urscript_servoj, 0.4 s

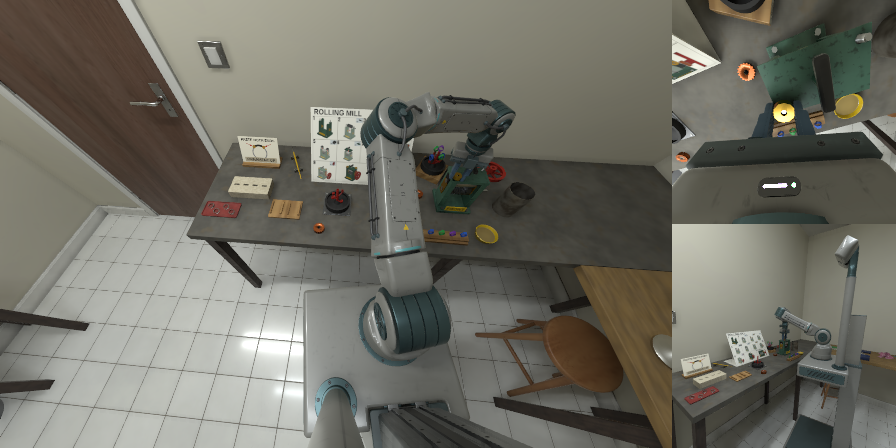R joints -6 66 -76 89 65 77 127, 525 -332 980, 1 -1 -100, -40 -92 0, 27. Torso joints 569. Base. Camera -7 144 1566, 53 -4 -85, -8 -100 0
servoj([-0.1008, 1.1539, -1.3195, 1.5482, 1.1415, 1.3416, 2.2086])
rq_move(192)
set_torso([0.569])
set_base([0.000, 0.000, 0.0000])

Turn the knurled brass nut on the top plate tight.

servoj([-0.0759, 1.0783, -1.2140, 1.5487, 1.0421, 1.2687, 1.4201])
rq_move(164)
set_torso([0.568])
set_base([0.000, 0.000, 0.0001])
